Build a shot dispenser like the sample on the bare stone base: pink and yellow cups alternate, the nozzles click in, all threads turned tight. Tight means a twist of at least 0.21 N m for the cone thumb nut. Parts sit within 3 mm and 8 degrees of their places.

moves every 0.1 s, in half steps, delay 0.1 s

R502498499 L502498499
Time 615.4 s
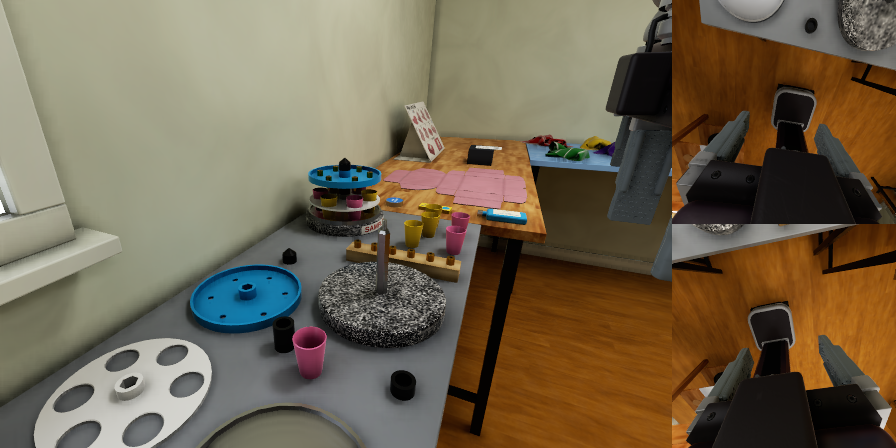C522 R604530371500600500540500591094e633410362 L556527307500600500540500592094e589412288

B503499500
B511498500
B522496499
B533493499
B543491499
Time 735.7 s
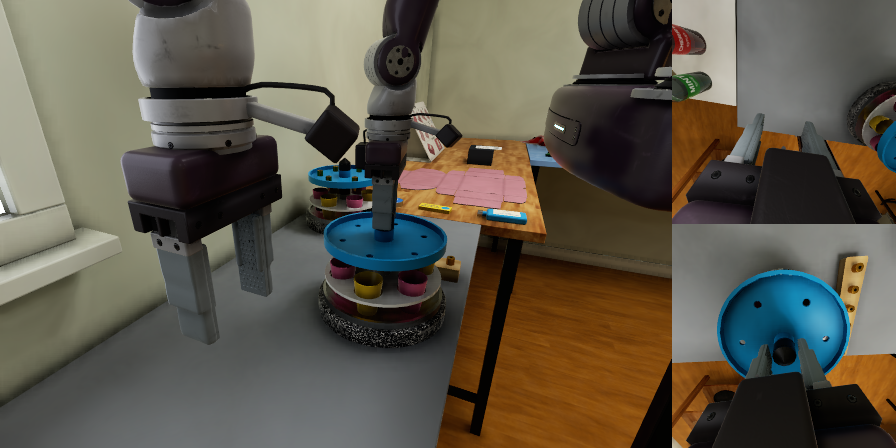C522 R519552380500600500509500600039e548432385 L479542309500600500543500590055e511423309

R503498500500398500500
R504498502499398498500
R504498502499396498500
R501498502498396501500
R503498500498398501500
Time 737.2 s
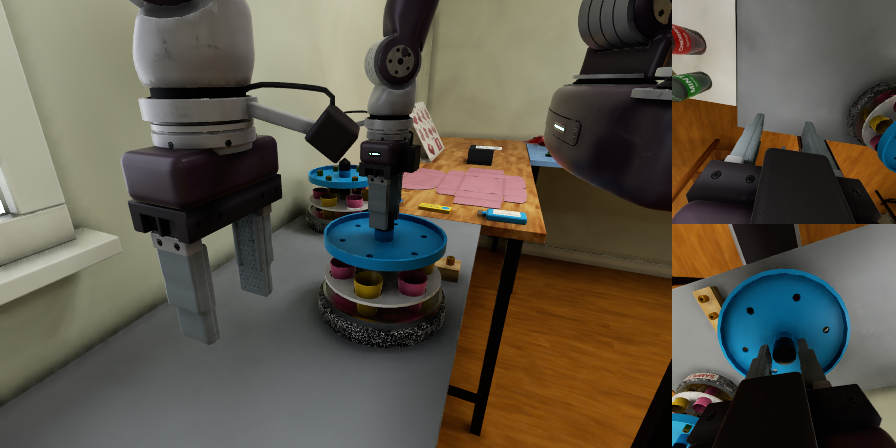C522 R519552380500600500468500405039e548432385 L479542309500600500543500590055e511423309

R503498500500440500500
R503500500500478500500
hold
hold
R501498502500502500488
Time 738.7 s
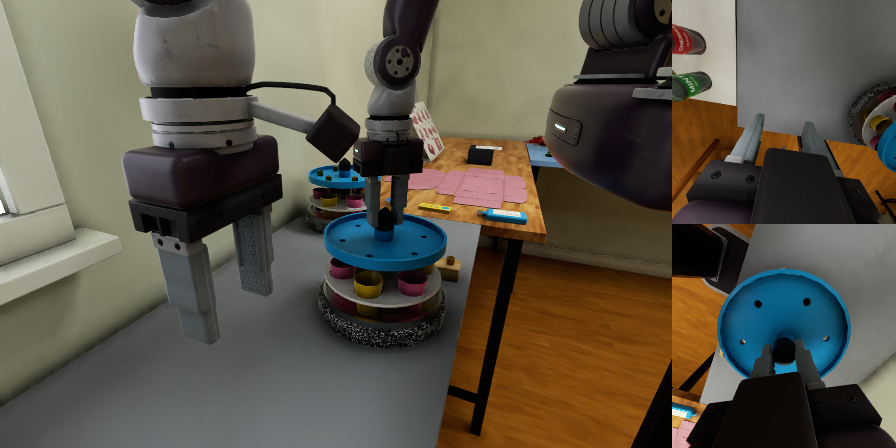C522 R519552380500600500400500496031e548432386 L479542309500600500543500590055e511423309

R501500502500604500500
R501500502500604500500
R501500502501604502500
R501500502501604502500
R501500502500604500500
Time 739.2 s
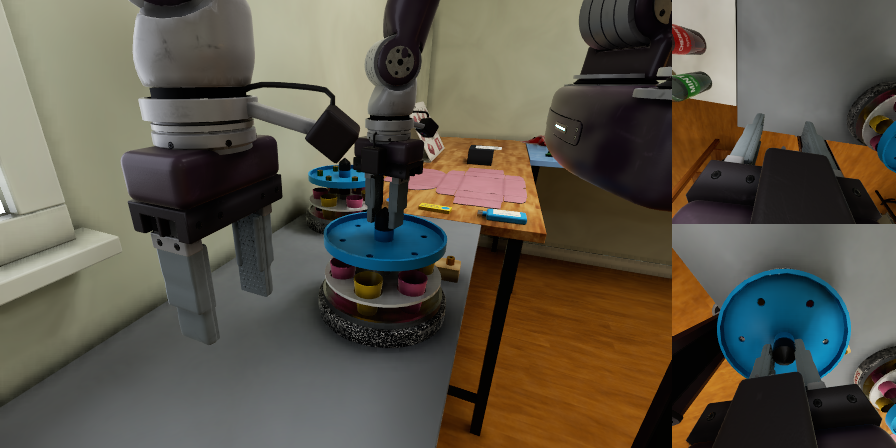C522 R519552380500600500440500580031e548432386 L479542309500600500543500590055e511423309

R500500503500604500500
R500500503503604500500
R500500503501604502500
R500500503501604502500
R500500503501604502500
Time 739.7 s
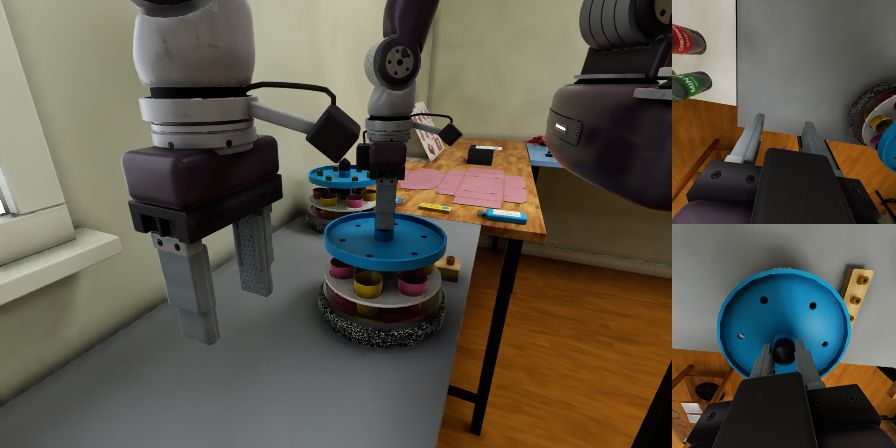C522 R519552380501600500532500595031e548432386 L479542309500600500543500590055e511423309

R501500504501604502500
R501500504501604502500
R501500504501604502500
R501500504501604502500
R501500504503604500500
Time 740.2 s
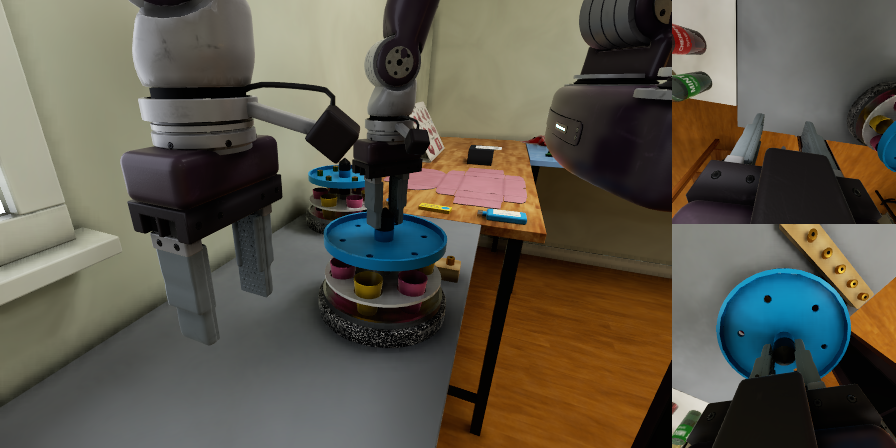C522 R519552380500600500596500527031e548432386 L479542309500600500543500590055e511423309

R501500504503604500500
R501500504501604502500
R502500503500604500500
R502500503501604502500
R502500503501604502500
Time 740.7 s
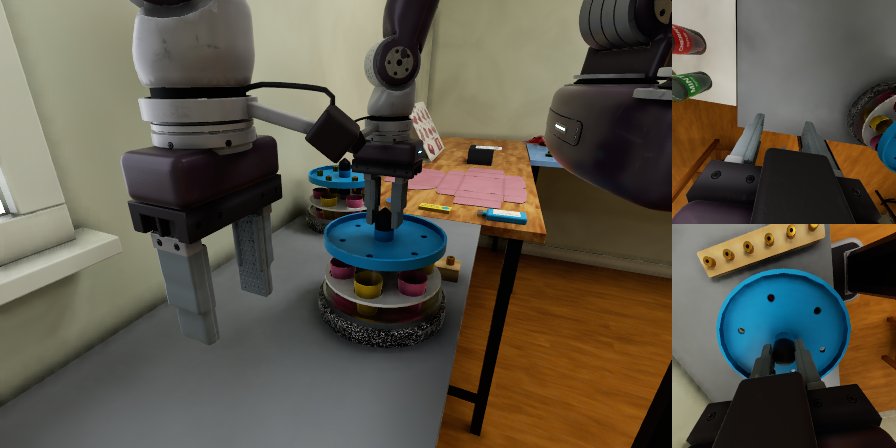C522 R519553380500600500576500435031e548432386 L479542309500600500543500590055e511423309

R502500503501596502510
R502500503503560500508
R502498503502522499500
hold
R503498500500492500500
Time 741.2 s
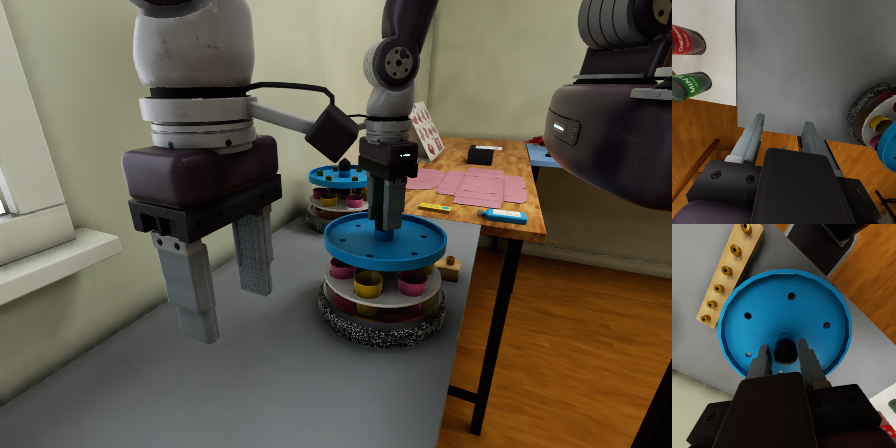C522 R518552380501600500539500408039e548433386 L479542309500600500543500590055e511423309

R503500500500456500500
R503500500498418501500
R503498500498400501500
R503498500500398500500
R503498500500396500500
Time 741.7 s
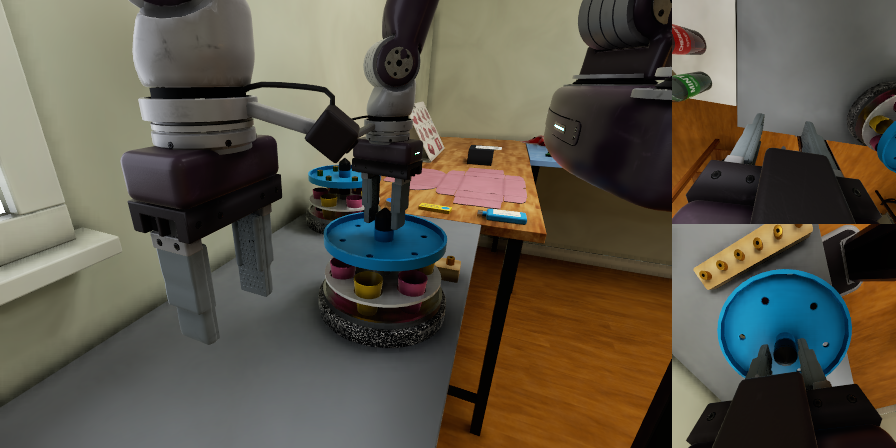C522 R518553380500600500589500455039e549433385 L479542309500600500543500590055e511423309

R503498500500396500500
R503498500498398501500
R503500500497398500500
R502500503499396498500
R502498503500396500500
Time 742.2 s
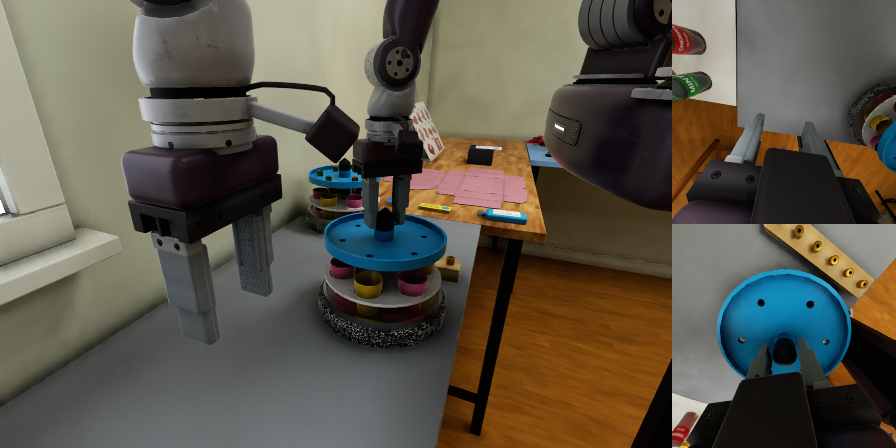C522 R518553380500600500587500549039e548433386 L479542309500600500543500590055e511423309

R503498500500396500500
R503498500500398500500
R503498500500398500500
R503498500500396500500
R503500500500396500500
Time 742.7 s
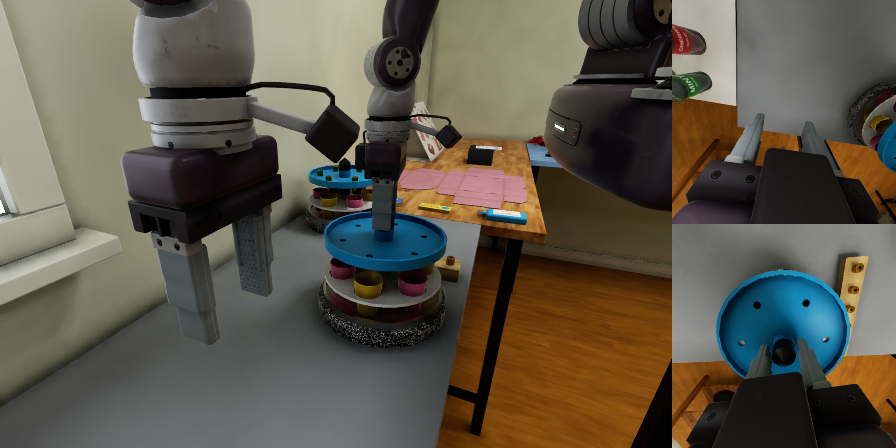C522 R518553380500600500509500600039e549432385 L479542309500600500543500590055e511423309

R503500500499396498500
R503498500499396498500
R501498502498398501500
R503498500498398501500
R504498502500398500500
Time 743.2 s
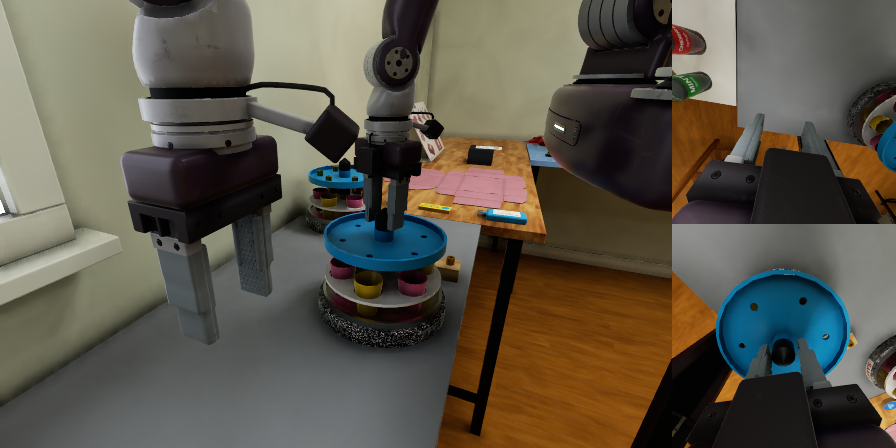C522 R518553380500600500423500564039e548433386 L479542309500600500543500590055e511423309

R504498502500396500500
R503498500500396500500
R503498500500398500500
R503500500500398500500
R503500500500396500500
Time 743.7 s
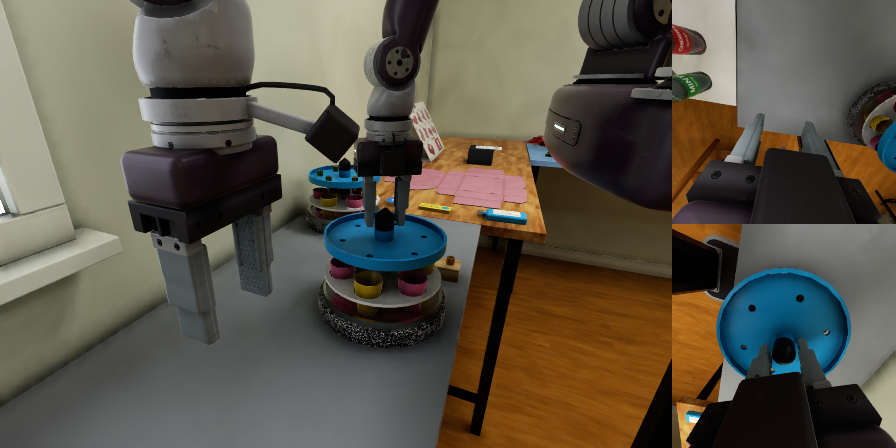C522 R519553380500600500404500473039e548433385 L479542309500600500543500590055e511423309

R501498502498396501500
R501498502498396501500
R503498500500396500500
R503498500500398500500
R503498500500404500500
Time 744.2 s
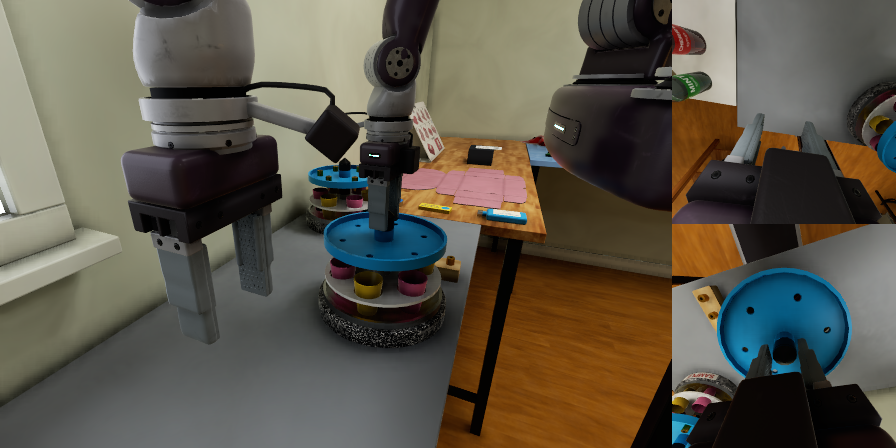C522 R518553380500600500469500405039e548432385 L479542309500600500543500590055e511423309

R503498500500440500500
hold
R504498502500498500500
hold
R503500500498500501488
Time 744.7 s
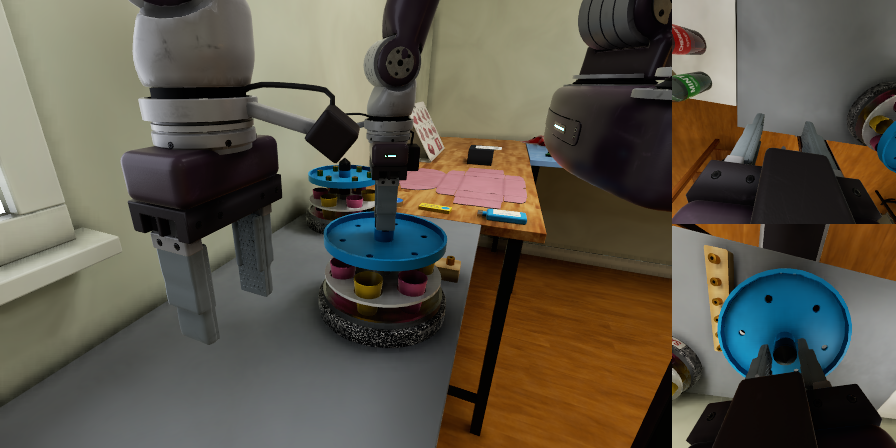C522 R519552380500600501495501400039e548432385 L479542309500600500543500590055e511423309

hold
R503498500500500500500
R502498503
R502498503500508500500
R502498503500544500500
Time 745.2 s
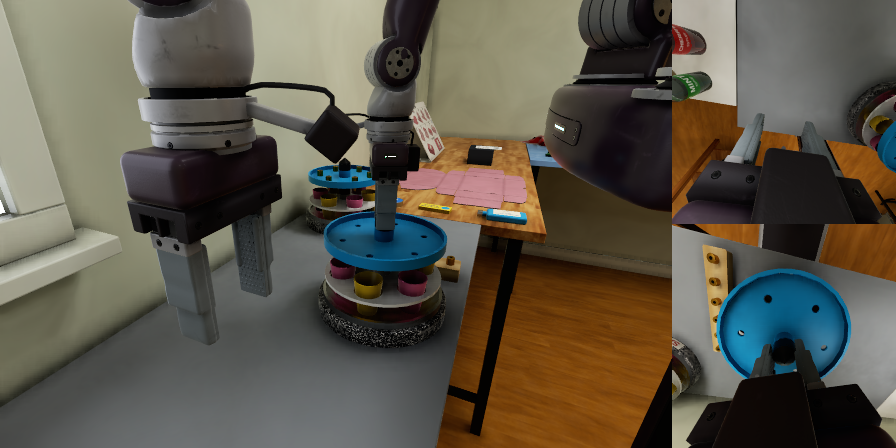C522 R518553380500600500493500400031e548432386 L479542309500600500543500590055e511423309

R502498503500582500500
R502498503500600500500
R502498503500598500500
R502498503500576500500
R502498503500550500500
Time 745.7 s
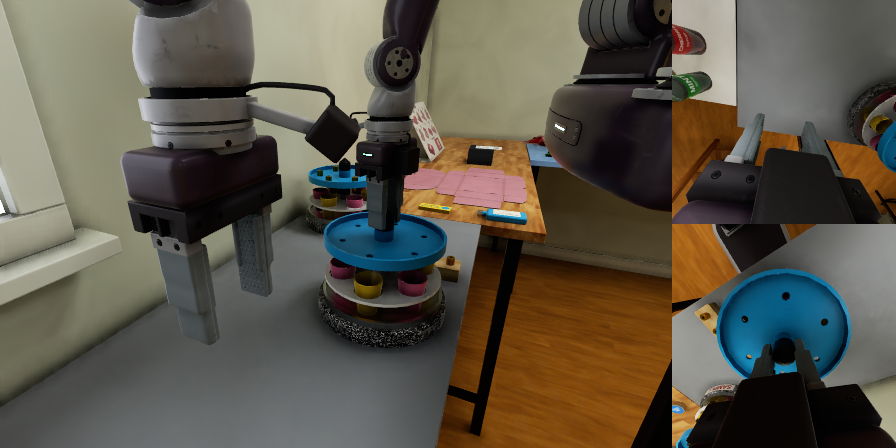C522 R519553380500600500425500434031e548433386 L479542309500600500543500590055e511423309

R502498503502538499500
R502498503502536499500
R502498503501536502500
R502498503501540502500
R502498503502564499500
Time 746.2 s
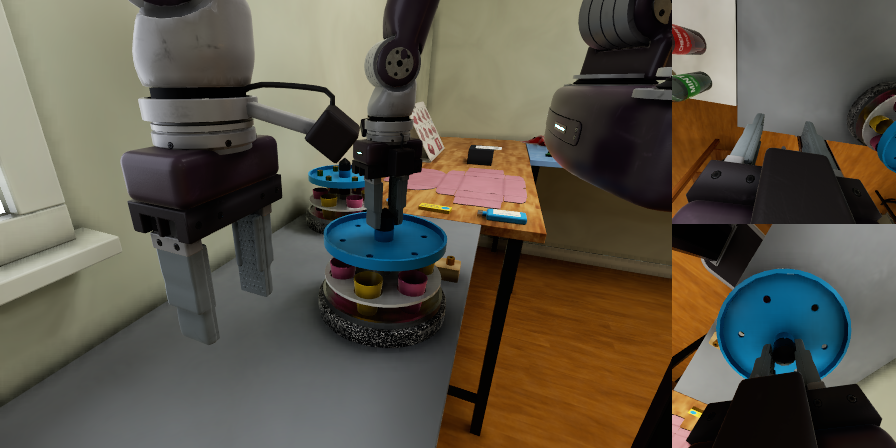C522 R519553380500600500407500464031e548432386 L479542309500600500543500590055e511423309

R502498503502590499500
R501498502500602500500
R501498502501604502500
R501498502503604500500
R501498502500604500500
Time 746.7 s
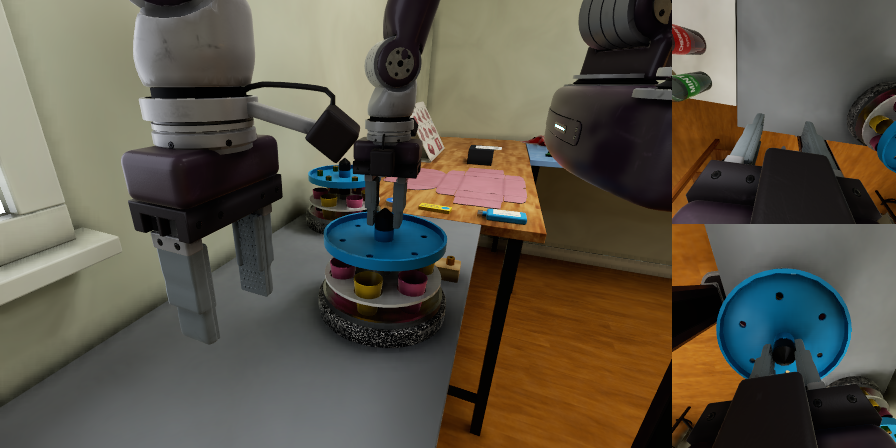C522 R519553380500600500414500551031e548433385 L479542309500600500543500590055e511423309

R501498502500604500500
R501498502500604500500
R501498502501604502500
R500498503501604502500
R500498503501602502500
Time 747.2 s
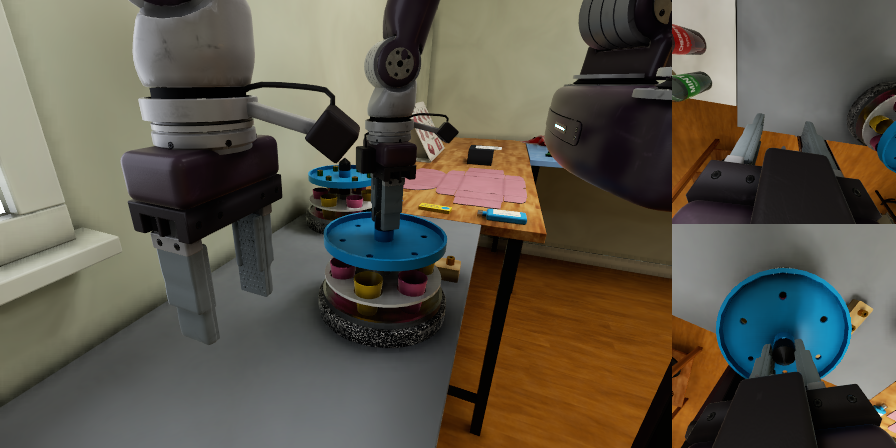C522 R519553380500600500494500600031e548433386 L479542309500600500543500590055e511423309

R500498503501602502500
R501498504501604502500
R501498504501604502500
R501498504503604500500
R501498504503604500500
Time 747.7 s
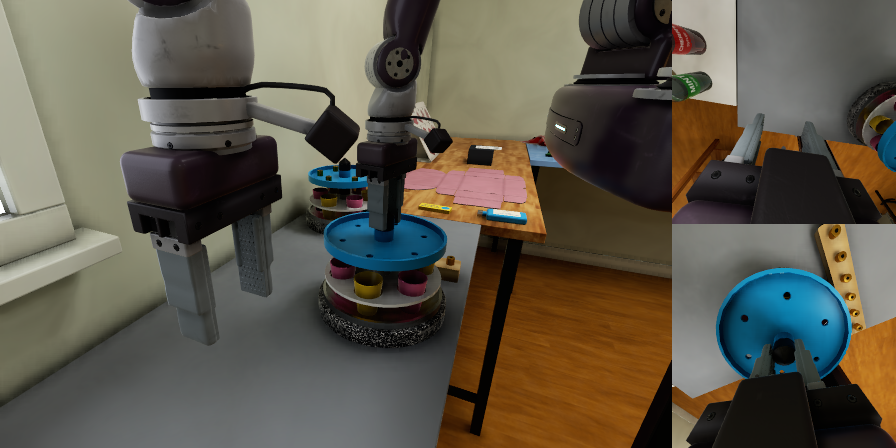C522 R519553380500600500579500562031e548433386 L479542308500600500543500590055e511423309

R501498504501602502500
R501498504501602502500
R501498504501604502500
R502498503503604500500
R502498503502604499500
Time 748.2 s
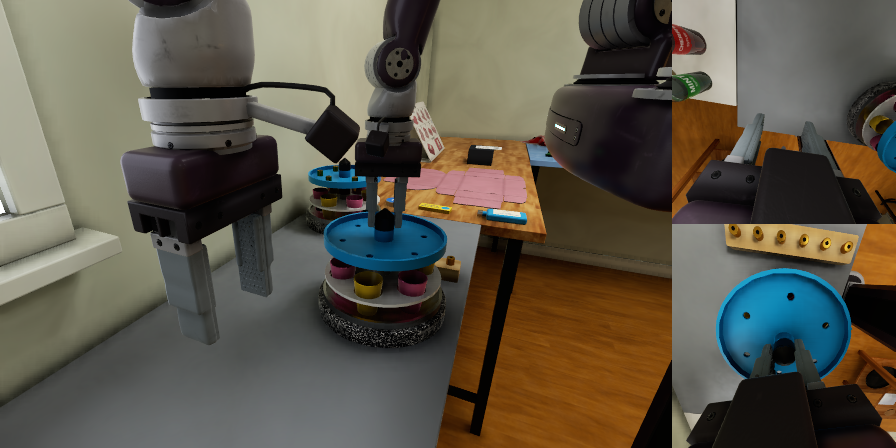C522 R519553380500600500595500470030e549433386 L479542309500600500543500590055e511423309

R502498503500604500500
R502498503501602502500
R502498503501596502510
R502498503500560500508
R502498503500522500500
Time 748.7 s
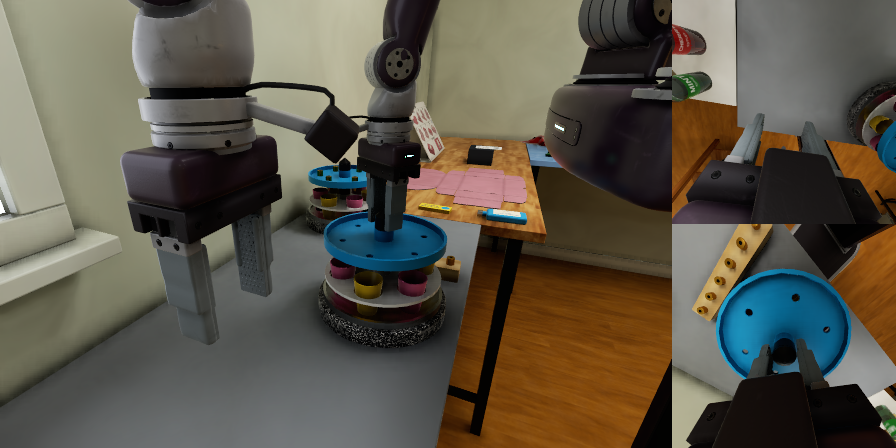C522 R519553380500600499541499409038e549433386 L479542309500600500543500590055e511423309

hold
R503498500501492502500
R503498500501456502500
R503498500500418500500
R503498500500400500500
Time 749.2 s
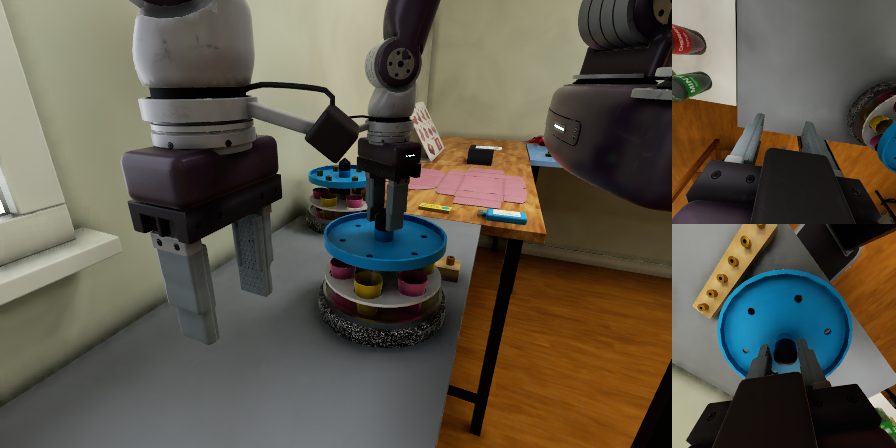C522 R519553380500600500566500425038e549433386 L479542309500600500543500590055e511423309

R501498502500396500500
R503498500500396500500
R503498500499398498500
R503498500499398498500
R501500502500396500500
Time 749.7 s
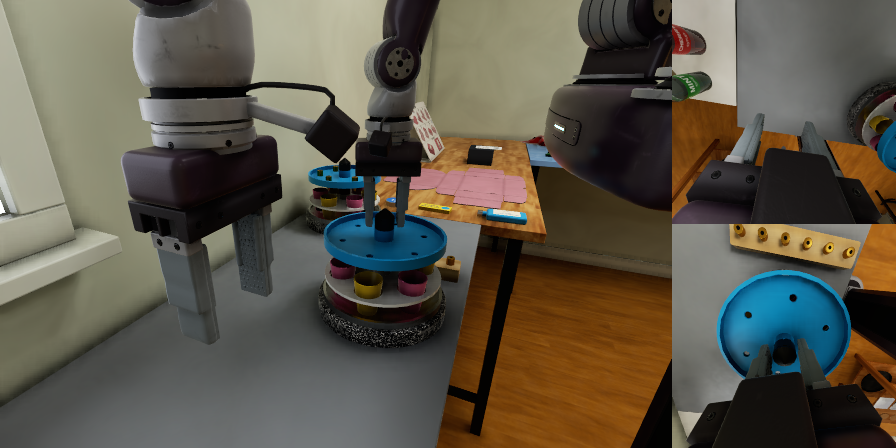C522 R519553380500600500599500512038e549433386 L479542309500600500543500590055e511423309

R503500500500396500500
R503498500500396500500
R503498500499398498500
R503498500499398498500
R504498502498396501500
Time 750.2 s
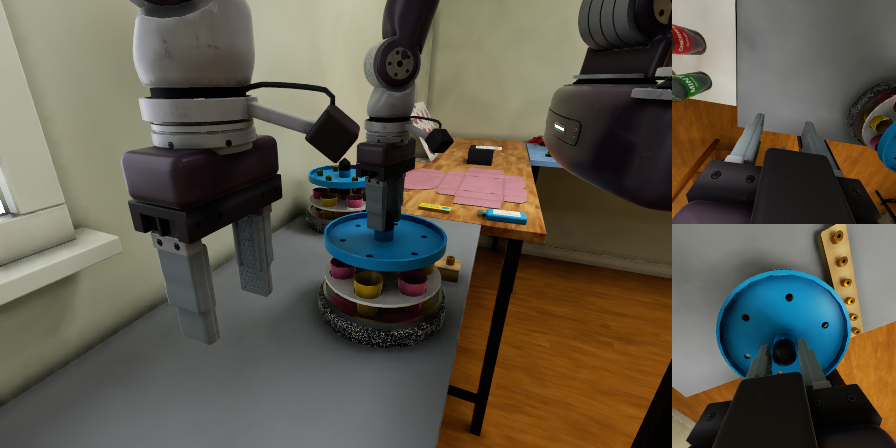C522 R518553380500600500546499589038e548433385 L479542309500600500543500590055e511423309

R504498502498396501500
R503500500500398500500
R503500500500398500500
R503498500500396500500
R501498502500396500500
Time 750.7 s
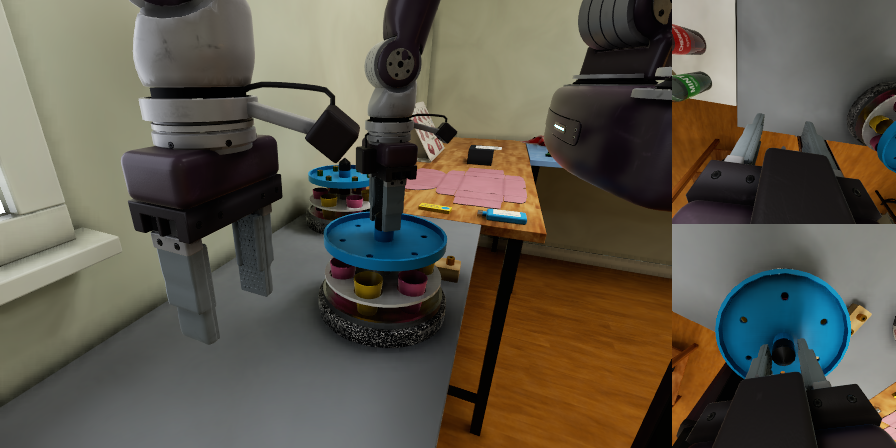C522 R519553380500600500452500588038e549433386 L479542309500600500543500590055e511423309

R501498502500396500500
R503498500500398500500
R503498500500398500500
R503498500500396500500
R503498500500396500500
